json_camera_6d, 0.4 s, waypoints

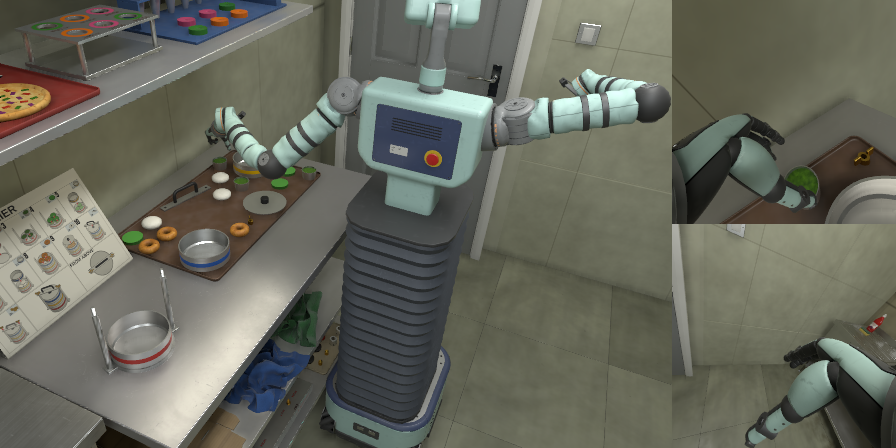R 781 -331 1771, -19 59 79, 90 -22 38, 81, tips 13 -10 103, 18 89 104, 3 90 105. L -424 -288 1997, 12 56 82, 89 30 -33, 45, tips 13 0 105, 13 -79 105, 5 -36 62. Base. Camera 1884, 4 -82 -57
{"right": {"position": [0.781, -0.331, 1.771], "rotation": [-0.394, -0.780, 0.486, 0.900, -0.220, 0.377], "gripper": 0.081, "thumb": [0.013, -0.010, 0.103], "index": [0.018, 0.089, 0.104], "middle": [0.003, 0.090, 0.105]}, "left": {"position": [-0.424, -0.288, 1.997], "rotation": [0.436, -0.769, 0.467, 0.893, 0.303, -0.334], "gripper": 0.045, "thumb": [0.013, 0.000, 0.105], "index": [0.013, -0.079, 0.105], "middle": [0.005, -0.036, 0.062]}, "base": [0.000, 0.000, 0.000]}

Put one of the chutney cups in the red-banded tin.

{"right": {"position": [0.781, -0.331, 1.771], "rotation": [-0.394, -0.780, 0.487, 0.900, -0.219, 0.377], "gripper": 0.081, "thumb": [0.013, -0.010, 0.103], "index": [0.018, 0.089, 0.104], "middle": [0.003, 0.090, 0.105]}, "left": {"position": [-0.434, -0.233, 2.031], "rotation": [0.401, -0.799, 0.447, 0.906, 0.272, -0.325], "gripper": 0.045, "thumb": [0.013, 0.000, 0.105], "index": [0.013, -0.079, 0.105], "middle": [0.005, -0.036, 0.063]}, "base": [0.000, 0.000, 0.000]}
